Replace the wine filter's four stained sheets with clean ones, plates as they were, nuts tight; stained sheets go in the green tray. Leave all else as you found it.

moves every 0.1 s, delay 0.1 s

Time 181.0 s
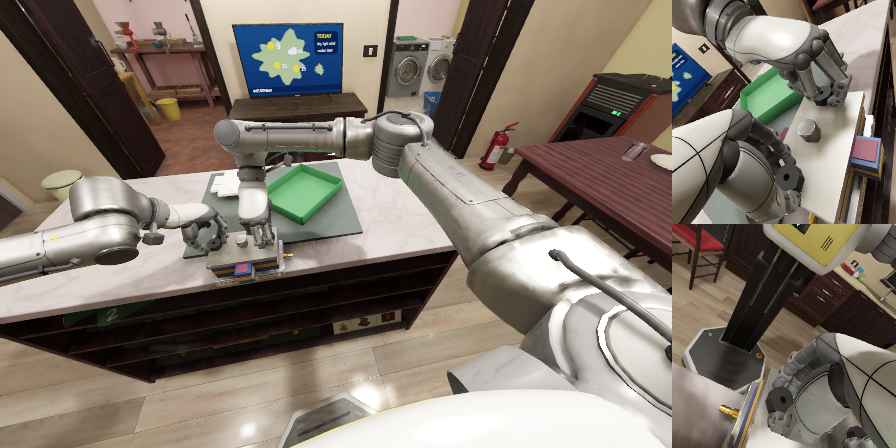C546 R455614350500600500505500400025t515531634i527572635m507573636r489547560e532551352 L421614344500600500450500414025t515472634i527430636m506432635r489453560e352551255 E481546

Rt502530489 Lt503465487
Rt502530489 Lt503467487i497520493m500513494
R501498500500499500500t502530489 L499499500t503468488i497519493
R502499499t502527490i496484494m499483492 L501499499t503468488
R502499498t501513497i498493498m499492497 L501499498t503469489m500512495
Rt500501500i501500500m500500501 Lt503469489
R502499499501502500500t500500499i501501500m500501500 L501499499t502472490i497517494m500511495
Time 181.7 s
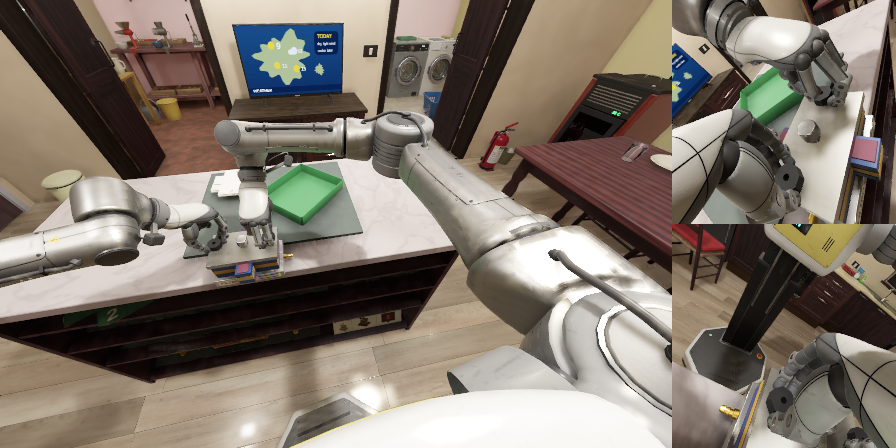C546 R456615350500600500506500400026t515530634i526572635m507573636r489547560e532551352 L422614344500600500450500414025t515472634i526430636m507432635r489453560e352551254 E481546

R502499499500504500500t500500499i500501500m501501500 Lt502469489i497519494m499513495
R502499499500506500500i499501500 Lt502470489i497518494
R502499499500507500500t500499500i500502500m500502500e504497501 Lt501477493i498515495m499509496
R502499499500520501500t499495500i500506500m500505500r500499502 Lt501476492m500510496
R501499499500537501500t499491500i499508500m500509499r500498505 L501499499t501478494i498514496m500508497
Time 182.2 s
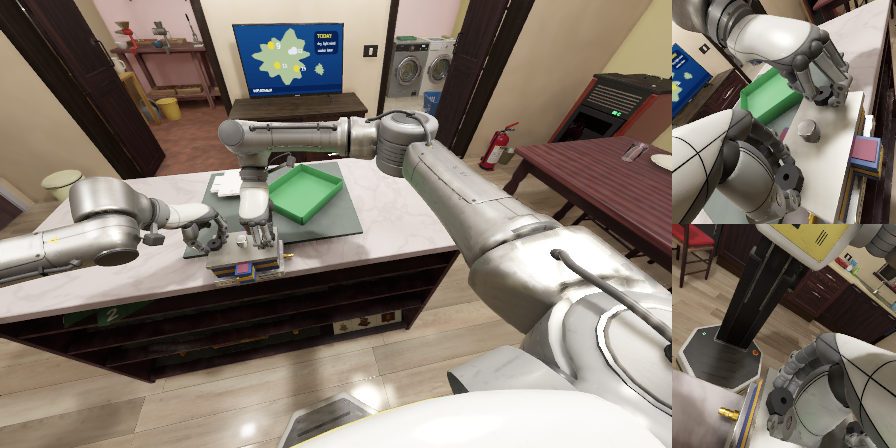C546 R456614350500600500498500400030t515528634i527574635m508575636r489547560e534551352 L422614344500600500450500414026t515472634i526429636m506431635r489453560e352551254 E481546

R502499500500548501500t499494500i499505500m500505499r500499506e544493506 Lt501476493i497516495m500510496
R503499500500551501500i499501500m499501499r500499506 Lt502472491i497517494m500512495
R502499499500551501500r500499505 Lt501475492i497515495m500510496
R501500499500551501500t500501500r500498504e535471497 Lt501474492
R501499499500547502500e520459495 Lt502474492i497516495
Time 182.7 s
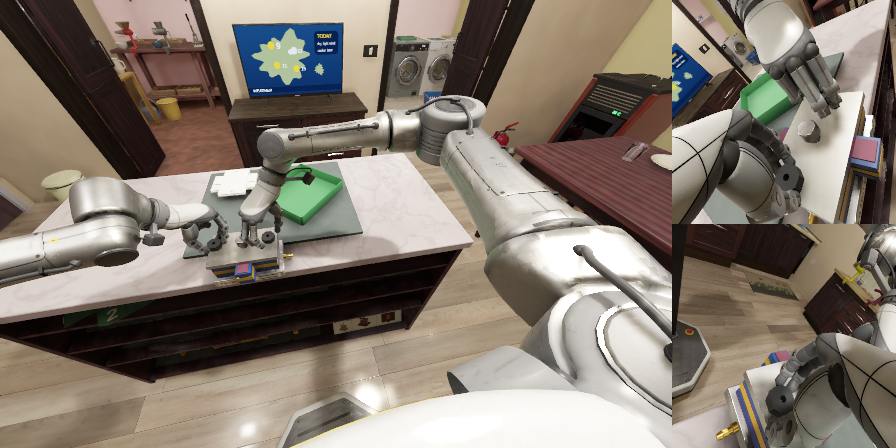C546 R456615350501600501427502432044t514520634i526581635m507581635r489545569e555545354 L421614344500600500450500414026t515472634i526430636m507431635r489453560e352551254 E481546

R501498498500540502500 Lt502473491m499511496
R502499496500535501500e513493498 Lt502471490i497518494m499512495
R502500495499537501500e522540503 Lt503467488i497520493m499514494
R502500498500544502500e518562503 Lt503464486i497522492m500516493
R501500500501549502500 Lt503464485
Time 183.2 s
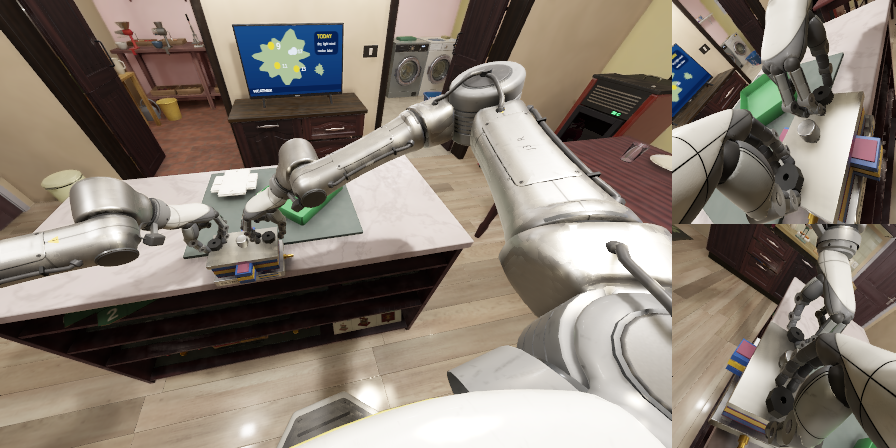C546 R456615350502600500400502500043t514521634i526580635m506581635r489543571e565538353 L422614344500600500450500414025t515471634i525429636m506431635r489453560e352552255 E481546

R500499499501551501500 Lt502471490i497517494m500511495
R499498499501541501500t500503500i500496500m500497500 Lt502471490i497517494
R500499499501524501500t501507500i500492500m500493500 Lt501474491i498516495m499510496
Rt501509500i500490500m500491500 Lt501477493i498515496m499509497
Rt502510500i500495500m500490500 Lt501474491i497516495m499511496
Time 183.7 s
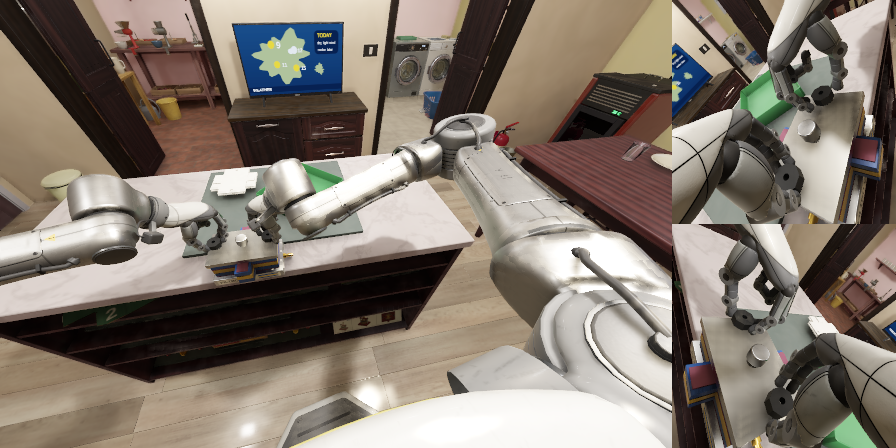C546 R456613350499600500425500567036t514524634i526576636m506578635r489543571e562554354 L422613344500600500450500414025t515472634i526429636m507431635r489453560e352551255 E481546

R501500499501498500500t500498500i500499500m500496500 Lt501477493i497515495m500509496
Rt500500499i499497499m500501500 Lt501478493i498514495
R501500499500498500500t502519495i498488497m500493497r500501499 Lt501478493
R501500498500497500500t504536487i497481494m500485494r500500497 Lt501477493i497515496m500509497
Rt506544480i497476491m499480491r500500497 Lt501474492i497516495m499510496
